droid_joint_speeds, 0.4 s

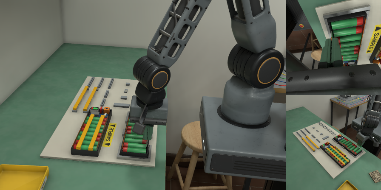R joints -29 17 135 -12 31 -53, 339 130 80, 1 -12 -99, 100 4 0, 0. Torso joints 515. Base. Camera 291 849 559, 8 -89 -45, -99 -11 5

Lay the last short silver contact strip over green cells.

[-0.05, 0.04, 0.00, -0.05, -0.04, 0.10, 1.00, 0.000, 0.000, 0.000, 0.000]
